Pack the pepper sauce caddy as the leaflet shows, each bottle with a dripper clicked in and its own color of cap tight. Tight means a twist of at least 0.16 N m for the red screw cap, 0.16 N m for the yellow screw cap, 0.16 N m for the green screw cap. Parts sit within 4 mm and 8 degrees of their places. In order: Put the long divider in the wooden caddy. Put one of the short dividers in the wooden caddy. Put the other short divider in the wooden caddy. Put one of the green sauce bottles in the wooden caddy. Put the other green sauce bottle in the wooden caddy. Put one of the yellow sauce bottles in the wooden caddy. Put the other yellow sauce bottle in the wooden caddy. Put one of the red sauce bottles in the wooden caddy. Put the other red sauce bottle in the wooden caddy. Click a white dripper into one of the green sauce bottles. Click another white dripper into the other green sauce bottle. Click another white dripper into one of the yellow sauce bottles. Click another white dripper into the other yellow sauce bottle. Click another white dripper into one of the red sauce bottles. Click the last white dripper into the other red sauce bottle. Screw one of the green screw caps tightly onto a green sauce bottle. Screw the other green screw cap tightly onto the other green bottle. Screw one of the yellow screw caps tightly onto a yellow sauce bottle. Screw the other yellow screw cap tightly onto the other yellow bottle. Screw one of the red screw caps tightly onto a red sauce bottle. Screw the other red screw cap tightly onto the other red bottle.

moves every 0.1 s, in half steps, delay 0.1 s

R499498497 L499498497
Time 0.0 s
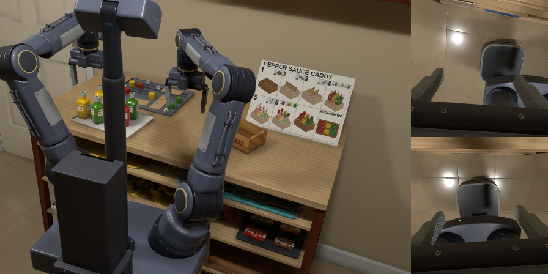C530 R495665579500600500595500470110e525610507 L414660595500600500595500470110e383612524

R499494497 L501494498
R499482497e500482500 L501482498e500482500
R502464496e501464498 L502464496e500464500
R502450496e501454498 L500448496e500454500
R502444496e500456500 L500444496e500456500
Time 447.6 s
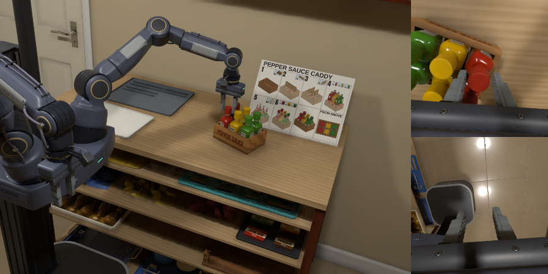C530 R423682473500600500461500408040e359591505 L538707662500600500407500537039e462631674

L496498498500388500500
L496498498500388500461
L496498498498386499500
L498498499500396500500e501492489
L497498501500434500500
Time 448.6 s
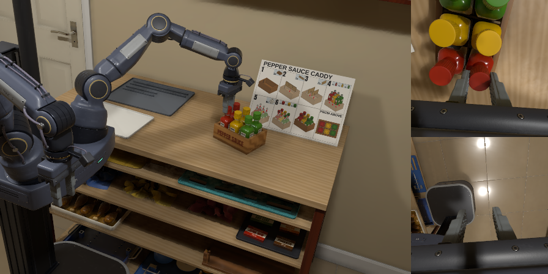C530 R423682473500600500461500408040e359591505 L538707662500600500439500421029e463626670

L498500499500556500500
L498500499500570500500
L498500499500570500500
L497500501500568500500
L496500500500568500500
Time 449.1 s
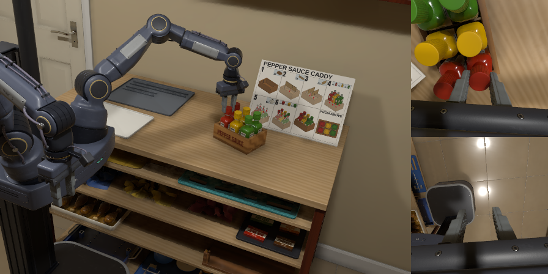C530 R423682473500600500461500408040e359591505 L538707662500600500409500459029e463628671

L496500500500570500500e500514513
L496500498500570500500
L498500499500570500500
L496500498500568500500
L496500498500552500500
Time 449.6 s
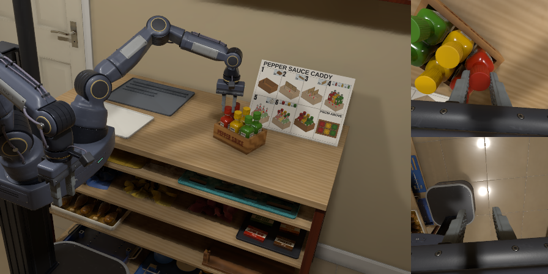C530 R423682473500600500461500408040e359591505 L538707662500600500402500519029e462630674

L498498499500482500500
hold
hold
hold
hold
L498498499499490497500
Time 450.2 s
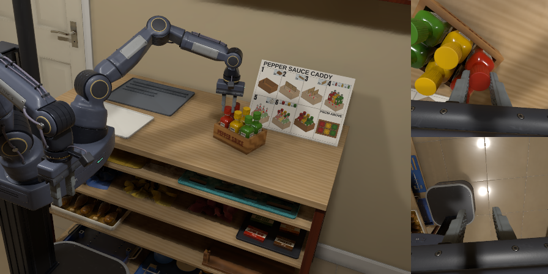C530 R423682473500600500461500408040e359591505 L538707662500600500401500517029e463630674

L498498499499482497511
L498498499500486500500
L498498499500494500500
hold
hold
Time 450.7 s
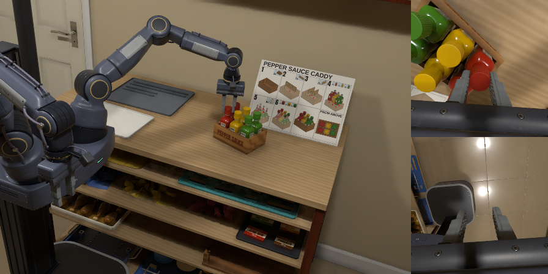C530 R423682473500600500461500408040e359591505 L538707662500600500400500509029e463630673

hold
hold
L498498499
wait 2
L496474500
L492450503500498500509
L479426514500490500500
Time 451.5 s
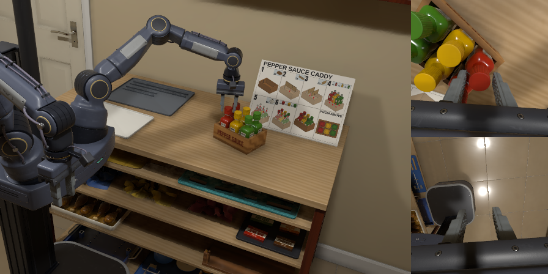C530 R423682473500600500461500408040e359591505 L538706662500600500400500508040e462629673

L458418528500478500522e454456505
L438416540500468500500
L429422546500462500516
L425426549500460500500
L429432544500462500500
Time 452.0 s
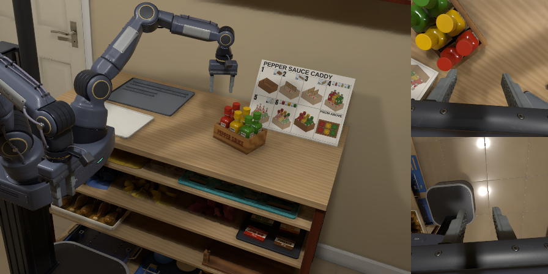C530 R423682473500600500461500408040e359591505 L527687670501600500401501488070e449616673

L444448534500472500500
L460462524499480502500
L477480513499488502500
hold
hold
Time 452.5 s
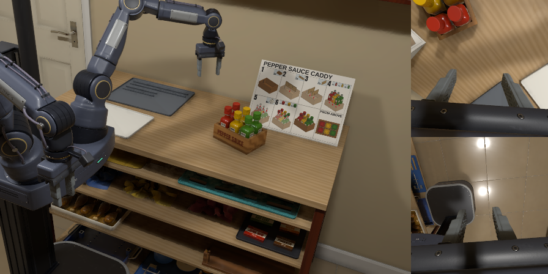C530 R423682473500600500461500408040e359591505 L515675678501600500406501465070e437607670

hold
L498498499
hold
hold
hold
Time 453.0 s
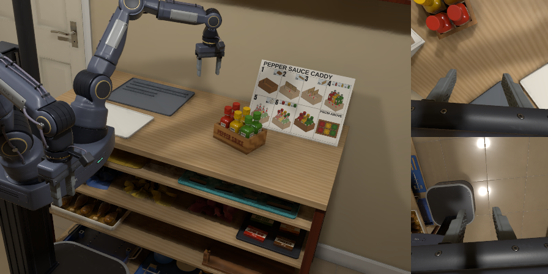C530 R423682473500600500461500408040e359591505 L515675678500600500407500464070e437607670

hold
hold
hold
hold
hold
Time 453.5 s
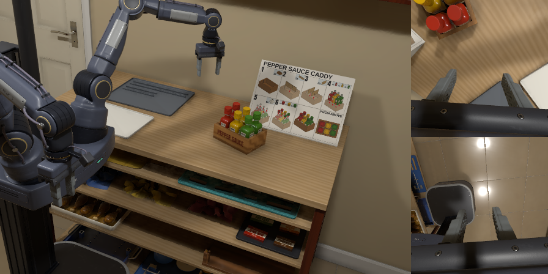C530 R423682473500600500461500408040e359591505 L515675678500600500407500465070e437607670

done
